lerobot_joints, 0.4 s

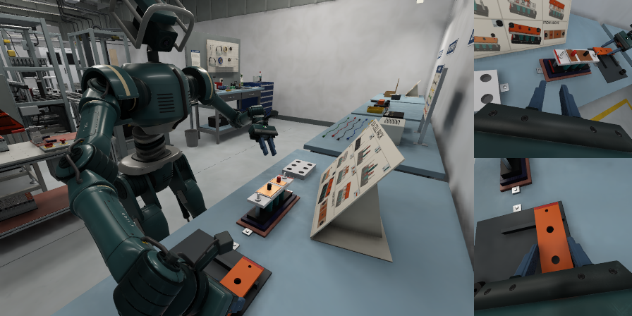R joints 59 42 -44 33 -82 89 -100, 563 -400 28, 11 63 -77, 99 -17 0, 55. L joints 22 48 -30 126 54 -57 -163, 460 126 123, 55 -59 -60, -61 -77 19, 28. Torso joints 424. Base. Camera 714 -645 428, -42 82 -38, 89 46 1
{"right_j1.pos": 58.8, "right_j2.pos": 42.5, "right_j3.pos": -43.7, "right_j4.pos": 32.9, "right_j5.pos": -82.4, "right_j6.pos": 89.3, "right_j7.pos": -99.8, "right_grip.pos": 50, "left_j1.pos": 22.3, "left_j2.pos": 48.1, "left_j3.pos": -30.3, "left_j4.pos": 126.2, "left_j5.pos": 54.4, "left_j6.pos": -57.0, "left_j7.pos": -163.1, "left_grip.pos": 25, "t1.pos": 424.0, "forward.pos": 0.0, "left.pos": 0.0, "turn_left.pos": 0.0}

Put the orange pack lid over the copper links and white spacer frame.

{"right_j1.pos": 60.6, "right_j2.pos": 47.1, "right_j3.pos": -43.0, "right_j4.pos": 43.6, "right_j5.pos": -81.1, "right_j6.pos": 92.5, "right_j7.pos": -91.0, "right_grip.pos": 41, "left_j1.pos": 22.3, "left_j2.pos": 48.1, "left_j3.pos": -30.3, "left_j4.pos": 126.2, "left_j5.pos": 54.4, "left_j6.pos": -57.0, "left_j7.pos": -163.1, "left_grip.pos": 25, "t1.pos": 424.1, "forward.pos": 0.0, "left.pos": 0.2, "turn_left.pos": 0.0}
